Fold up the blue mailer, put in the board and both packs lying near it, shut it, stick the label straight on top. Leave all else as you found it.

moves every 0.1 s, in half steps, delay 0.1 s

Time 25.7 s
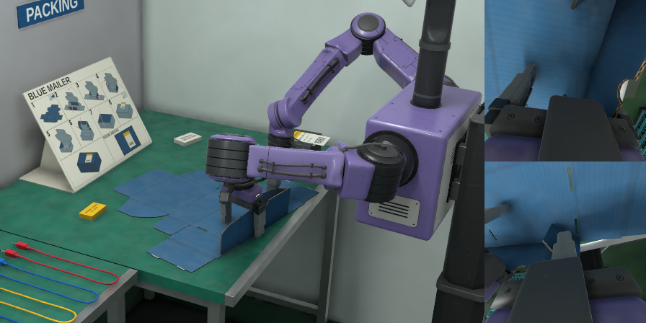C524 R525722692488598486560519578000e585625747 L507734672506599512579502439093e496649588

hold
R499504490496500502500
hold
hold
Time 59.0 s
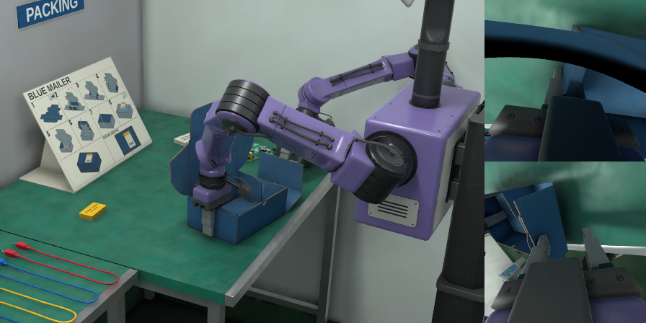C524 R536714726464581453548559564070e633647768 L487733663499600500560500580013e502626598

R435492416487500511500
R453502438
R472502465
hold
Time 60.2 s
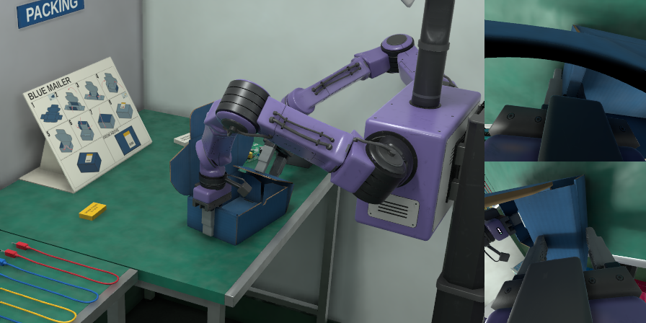C524 R520715705463579451548561563066e608639764 L487733663499600500560500580013e502626599

R484536482535500474500
R491536491539500472495 L502510502
R496534500540500470500
R498534504542500471494
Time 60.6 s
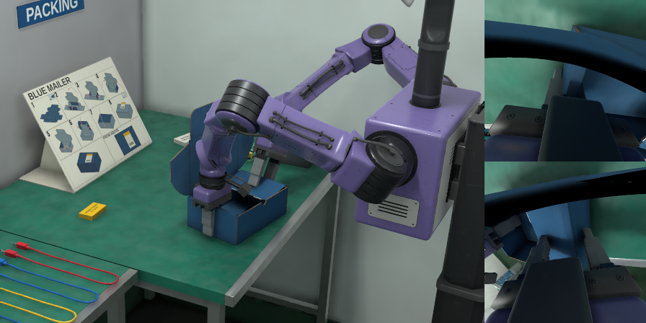C524 R517721701477592469555538574057e593630755 L487733663499600500560500580013e502626599

R501534506542500471500
R503536508540500470490
R505538513540500468500e428490425
R507542513538500470490
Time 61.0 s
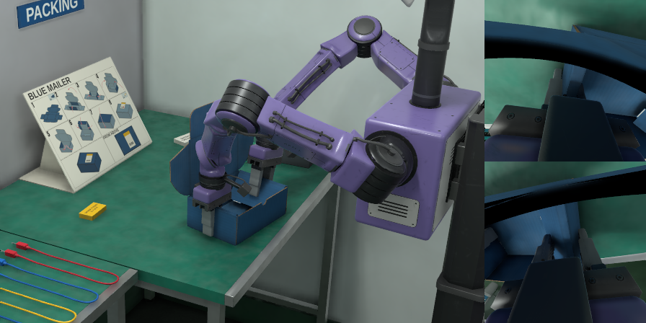C524 R518725702491599488560515579041e581625743 L487733663499600500560500580013e502626599

R510538517529500477487
R510534515517500488477
R509524513
R509520513504500496490
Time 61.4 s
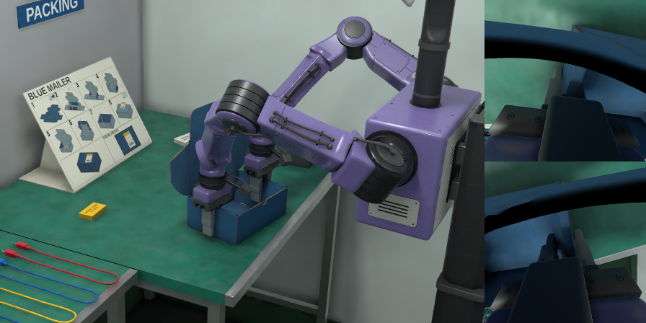C524 R519728704500600500560500580026e577625739 L487733663499600500560500580013e502627599

R508514515507500495490
R510508515509500493490
R510504515507500495490 L502508502
R509502513505500494490 L502508504
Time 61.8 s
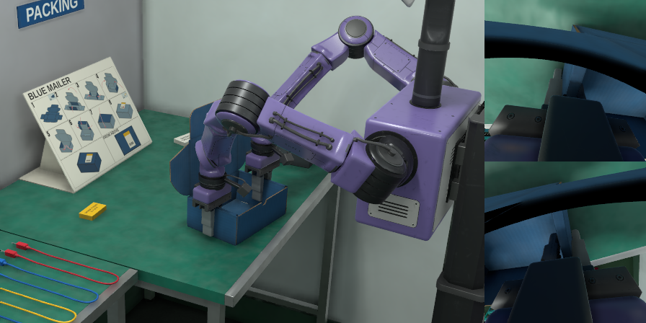C524 R519728705500600500560500580017e578624740 L487733663499600500560500580013e502627599

R507504509502500496492
R503506506500500498492
R502508504500500500493
R502508504500500500494
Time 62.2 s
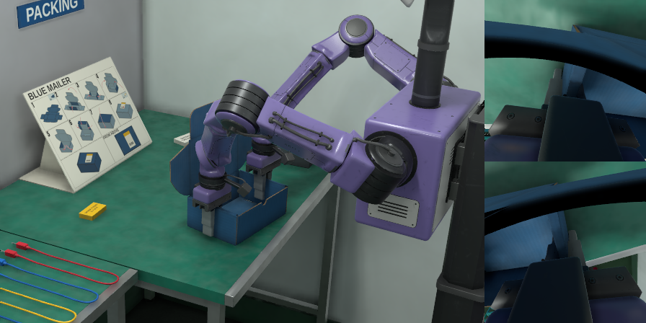C524 R520728706500600500560500580013e579624740 L487733663500600501560500580013e502627599

R502508504500500500494
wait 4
R502522504500500500507
R502536504
R502542504e488526503 L502508502
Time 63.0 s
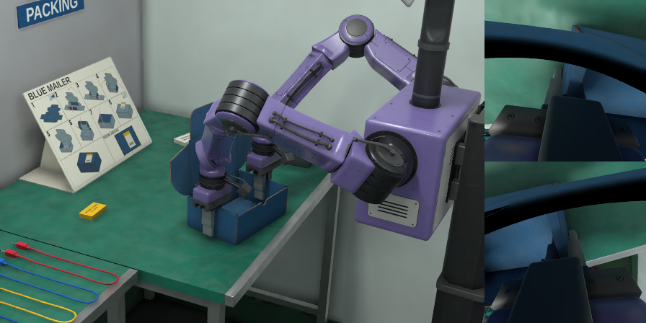C524 R520729706499600500560500580014e578624740 L487733663499600500560500580013e502627599

R502546502
hold
hold
hold
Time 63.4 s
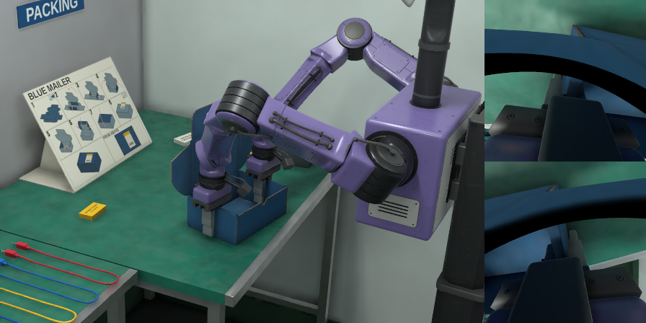C524 R520732706499600501560500580015e577627740 L487733663500600500560500580013e502627599

hold
hold
hold
R502508502 L502498500
R500496500 L502488500
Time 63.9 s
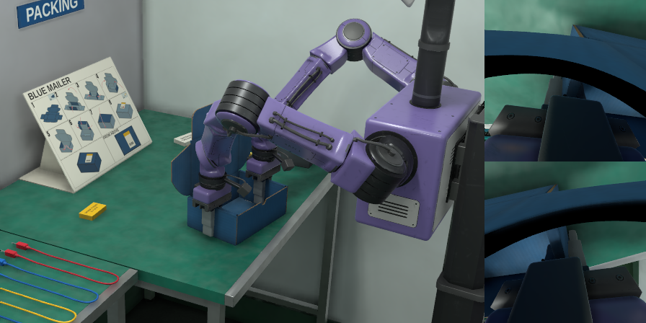C524 R520732706499600501560500580014e577627740 L487733663500600500560500580013e502627599

R502486498 L506480499
R510478497 L512472497
R533478492500504500500 L531476495502504498500
R552486488500508500500 L545484495502508498500
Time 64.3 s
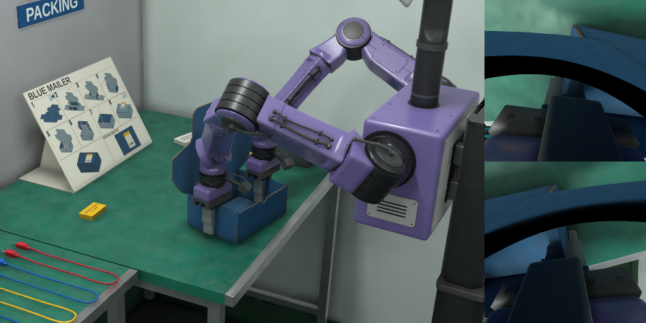C524 R520730706500600500560500580014e579624740 L488731663500600500560500580013e503624598

R548496489 L541492497
hold
R512502499500502498500
L504500500502502498500
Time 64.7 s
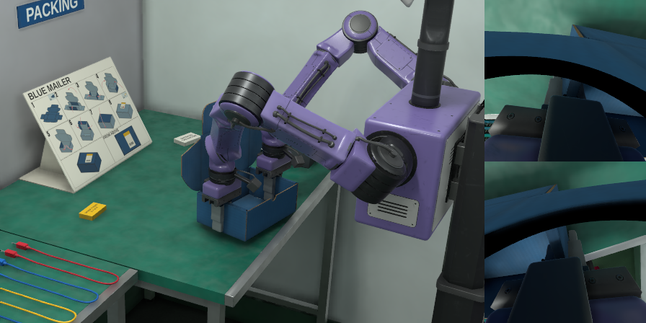C524 R527729704499600500562500578014e581621740 L493729662500600500562500578013e504622598

hold
hold
B501500499
B508500497
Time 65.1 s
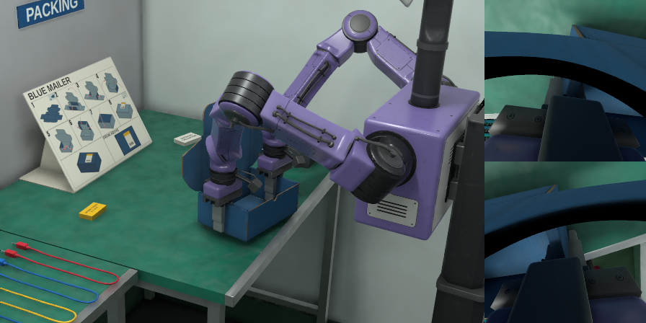C524 R527729704500600500562500578014e581621740 L494730662500600500562500578013e504622598

B522500492
B538500487
B550499483
B558499481
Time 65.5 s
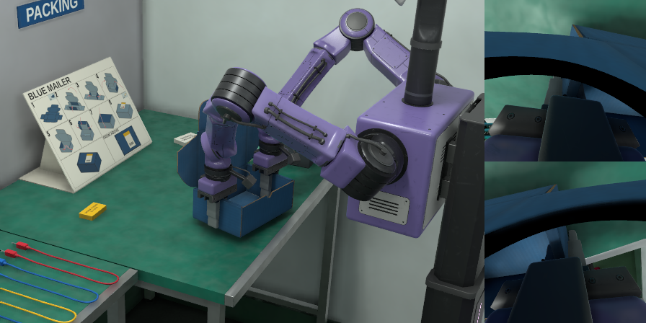C524 R520729711499600500564500577014e573621748 L486729670500600500564500577013e491622608

B560499480
B557499482
B549499484
B537500488
